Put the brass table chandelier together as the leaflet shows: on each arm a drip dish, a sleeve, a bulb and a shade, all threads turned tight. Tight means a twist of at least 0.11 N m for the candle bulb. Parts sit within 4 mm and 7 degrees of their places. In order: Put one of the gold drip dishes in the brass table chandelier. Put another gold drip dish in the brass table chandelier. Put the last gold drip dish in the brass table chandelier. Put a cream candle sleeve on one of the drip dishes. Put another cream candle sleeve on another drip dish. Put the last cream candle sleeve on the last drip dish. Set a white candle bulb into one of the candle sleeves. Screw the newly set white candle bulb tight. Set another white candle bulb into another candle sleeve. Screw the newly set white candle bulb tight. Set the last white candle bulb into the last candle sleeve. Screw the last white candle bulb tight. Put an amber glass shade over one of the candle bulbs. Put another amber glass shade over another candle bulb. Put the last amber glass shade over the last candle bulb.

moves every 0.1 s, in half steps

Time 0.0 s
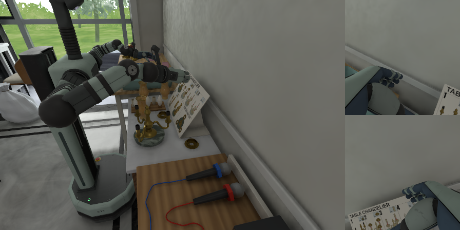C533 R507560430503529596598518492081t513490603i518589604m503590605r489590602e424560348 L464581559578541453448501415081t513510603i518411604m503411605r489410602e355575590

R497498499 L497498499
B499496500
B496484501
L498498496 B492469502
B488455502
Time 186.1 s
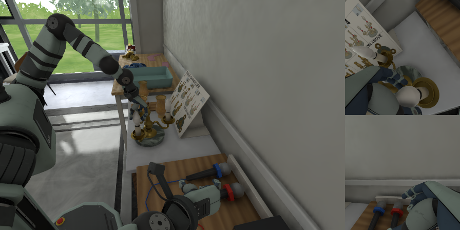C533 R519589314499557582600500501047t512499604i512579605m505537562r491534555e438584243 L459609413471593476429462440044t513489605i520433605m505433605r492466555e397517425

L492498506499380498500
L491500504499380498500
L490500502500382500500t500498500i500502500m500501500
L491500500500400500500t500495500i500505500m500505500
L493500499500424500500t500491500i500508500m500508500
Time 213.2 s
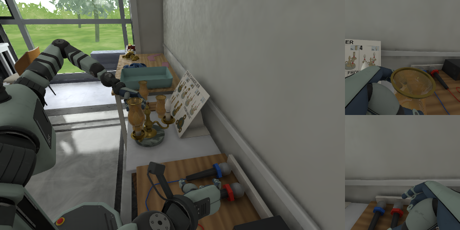C533 R519589314499557582600500501047t512499604i512579605m505537562r491534555e438584243 L459597413527556422405501468053t513495605i520430606m505428605r492464546e361545470

L496534500
L496516500
hold
Lt500489500
hold
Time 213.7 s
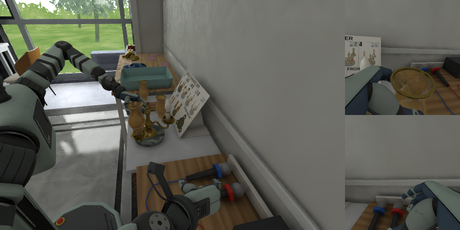C533 R519589314499557582600500501047t512499604i512579605m505536562r491534555e438584243 L459601413527556422405501468053t513495605i520430606m505428605r492464546e363547471

hold
hold
L499508503502500499500
L499516503
L497520503502500499500
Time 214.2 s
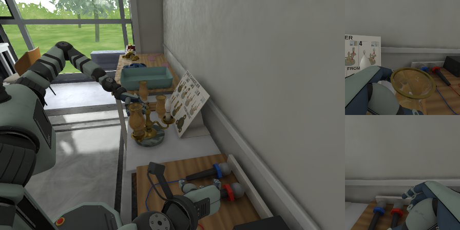C533 R519589314499557582600500501047t512499604i512579605m505537562r491534555e438584243 L459603413527557422405501468053t513495605i520430606m505428605r492464546e364548471

L496518502
L496516502
L497512499
L498506501
L498502501
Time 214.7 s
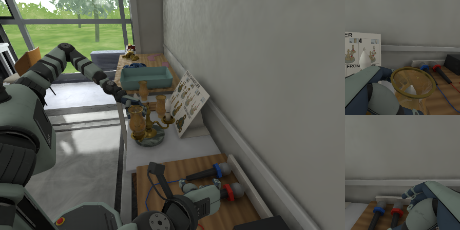C533 R519589314499557582600500501047t512499604i512579605m505537562r491534555e438584243 L459606413527557423405502468053t513495605i520430606m505428605r492464546e365550471

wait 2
Lt499495500i500502500m500504500
Lt499500500i499500500m500501500
Lt500501500i500499500m500499500
L495498503
L491486515t500501500i500498500m500499500
L486472531m500499500
L482462543t500505500i500495500m500495500
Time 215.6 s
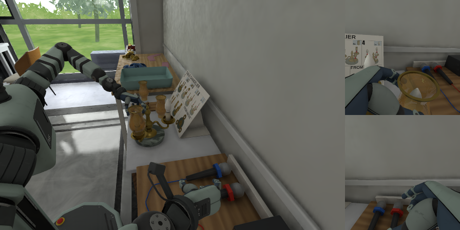C533 R519589314499557582600500501047t512499604i512579605m505537562r491534555e438584243 L458603417527557423405501468058t513497605i520428606m505426606r492464546e361549471

L483460550t500503500i500495500m500496500r500501504
L488462565500492500500t499507500i500492500m500494500
L493468580500484500500t499507499i500492499m500494499r500501504
L504478599500478500500t499505499r500501505
L514490612498472501500t500501500m500497500r500501505e478516504
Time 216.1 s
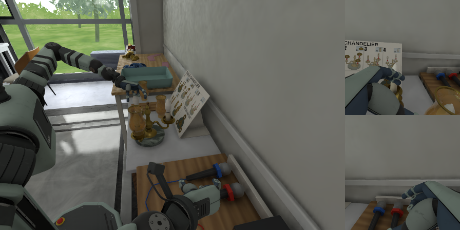C533 R519589314499557582600500501047t512499604i512579605m505537562r491534555e438584243 L457595438536557426410501457076t512506604i520417605m506417605r492466552e349549472

L519498619498466501500
L520500621497462499500t500499500
L519502617499462498500
L516508611499462498500
L517524604500462500500
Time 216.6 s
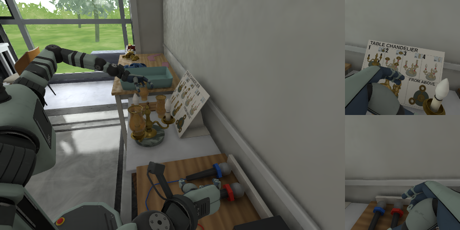C533 R519589314499557582600500501047t512499604i512579605m505537562r491534555e438585243 L463596469559556441429501430075t512505605i520417605m506417605r492466555e348552472

L517542600500462500500
L517562594499462498500
L515578586499464498500
L512586574499468498500
L509582558499474498500
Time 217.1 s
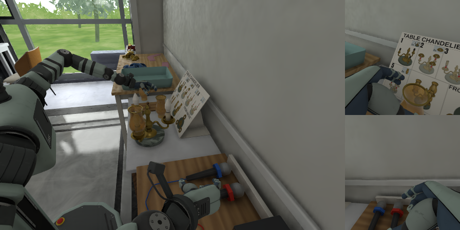C533 R519589314499557582600500501047t512499604i512579605m505537562r491534555e438585243 L468615492574555462454500411075t512505604i520417605m506417605r492466555e357558474

L506566541499482498500
L504548527500488500500
L501524513500494500500
hold
L497498499
hold
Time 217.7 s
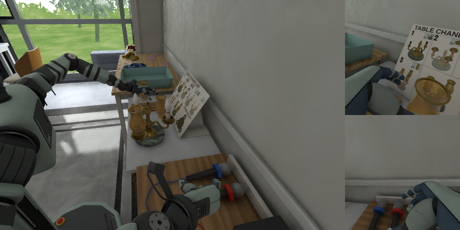C533 R519589314499557582600500501047t512499604i512579605m505537562r491534555e438585243 L469624497577555467460500408075t512505604i520417605m506417605r492466555e363563474

hold
hold
L509506496
L518514492
L525522488
L529522487
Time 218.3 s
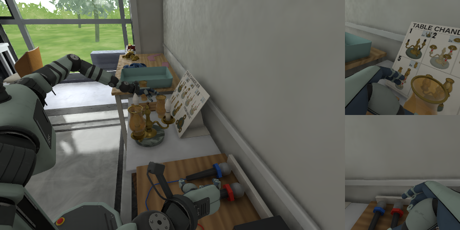C533 R519589314499557582600500501047t512499604i512579605m505537562r491534555e438585243 L473627496577555467460500408075t512505604i520417605m506417605r492466555e367564474

L533524485
L536524483
L531520486
L520514491
L509508496
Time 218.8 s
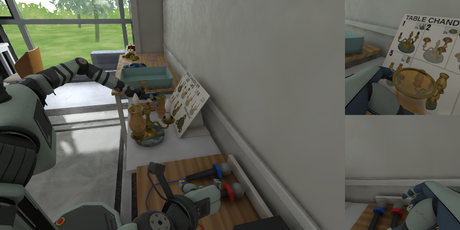C533 R519589314499557582600500501047t512499604i512579605m505537562r491534555e438585243 L481632492577555467460500408075t512505604i520417605m506417605r492466555e377568472

hold
L497498499
hold
Lt500498500i500503500m500501500
Lt500495500i500507500m500505500
L496498500t500492500i500510500m500508500
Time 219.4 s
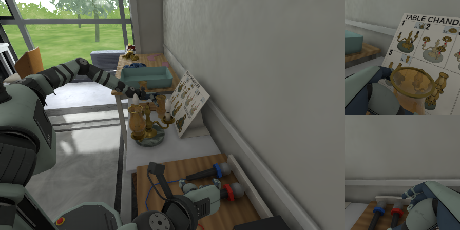C533 R519589314499557582600500501047t512499604i512579605m505537562r491534555e438585243 L481633492577555467460500408069t513502605i520421605m506419605r492466555e377568472

Lt500490500i500511500m500511500
Lt500489500i500507500m500511500
Lt500490500i500506500m500510500
Lt500498500i500501500m500500499
Lt500494500i500503500m500502499r500500499
Lt500489500i499505500m499504499r500500497
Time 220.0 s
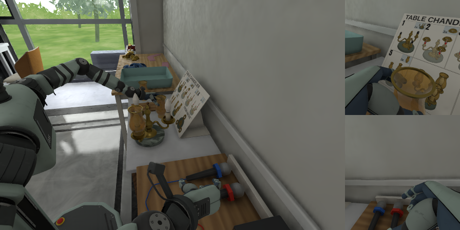C533 R519589314499557582600500501047t512499604i512579605m505537562r491534555e438585243 L481633492577555467460500408055t513495605i520429605m506426605r492466555e377568472

Lt500488500
L497494499t500488500i499507500m500507500
L497476499r500500498
L497450497i500507500r500500498
L496416486499506498500m500506499r500500498e467462504
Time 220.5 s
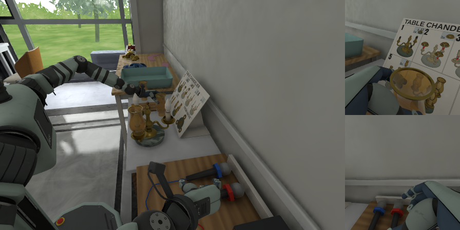C533 R519589315499557582600500501047t512499604i512579605m505537562r491534555e438585243 L481626492577555467460500408053t512495605i520430605m506427606r492466551e376565472

L491398471499514498500e461450502
L489384461502520499500t502488499r500500498e462446500
L488384455500522500500
L488386450500524500500
L488386450500528500500r500499498
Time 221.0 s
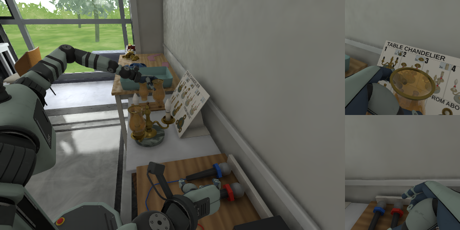C533 R519589314499557582600500501047t512499604i512579605m505537562r491534555e438585243 L479598480569555453444500417053t512495604i520430605m505427605r492466549e365552472

L488384450500528500500
L488386450500526500500
L488396455500522500500
L491408460500518500500t502488500r499499500
L493430470500512500500
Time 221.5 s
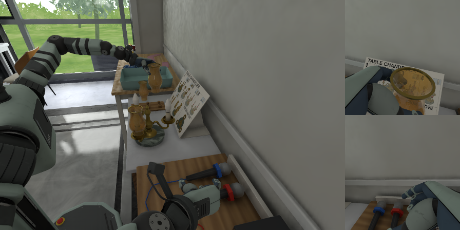C533 R519589314499557582600500501047t512499604i512579605m505537562r491534555e438584243 L476571468559555440429500430053t512495604i520430605m505428605r491465547e359541468

L494450478500508500500
L495474489
hold
hold
L514500483
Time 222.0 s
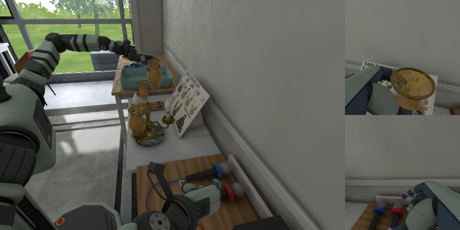C533 R519589314499557582600500501047t512499604i512579605m505537562r491534555e438584243 L476567466557555439427500432053t512495605i520430605m505428605r491464547e359538467

L531500462
L547500443
L553502438
L555504437
L550508442
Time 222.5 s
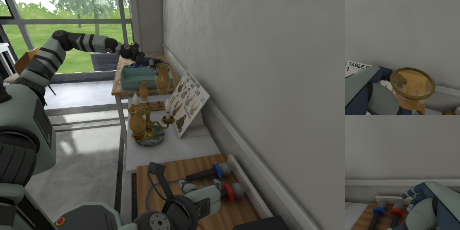C533 R519589314499557582600500501047t512499604i512579605m505537562r491534555e438584243 L489568451557555439427500432053t512495605i520430605m505428605r491464547e371535463

L537510452e549502486
L526516466
L512528483
L503538497500500500500
L496550502
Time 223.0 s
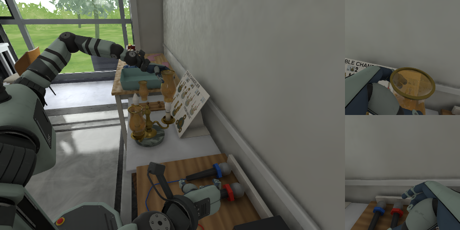C533 R519589314499557582600500501047t512499604i512579605m505537562r491534555e438584243 L495575445557555439427500432053t512494605i520430605m505428605r491464547e379536461

L496560502
L496570500
L496578502
L496576502
L498566501
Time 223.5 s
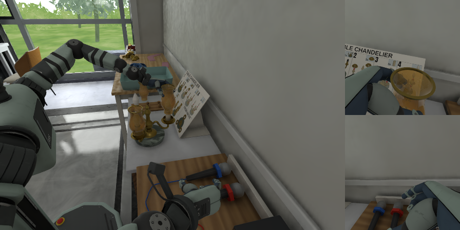C533 R519589314499557582600500501047t512499604i512579605m505537562r491534555e438584243 L495595445557555439427500432053t512494605i520430605m505428605r491464547e382544464

L497548499
L496532500
L496516500
hold
hold
hold
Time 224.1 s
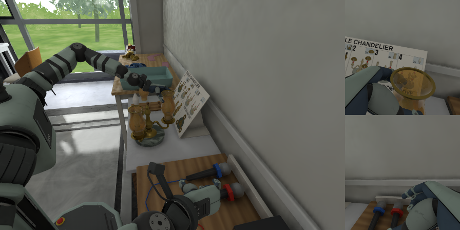C533 R519589314499557582600500501047t512499604i512579605m505537562r491534555e438584243 L495601445557555439427500432053t512494605i520430605m505428605r491464547e384548465

hold
hold
L496496502
hold
L496496502
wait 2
L496506502
L495516503
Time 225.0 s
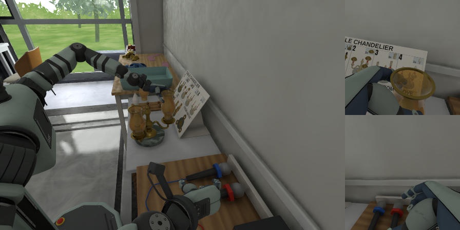C533 R519589314499557582600500501047t512499604i512579605m505537562r491534555e438584243 L495602445557555439427500432053t512494605i520430605m505428605r491464547e384548465

L495522503
L496520502
L497516499
L497510499
L496506500
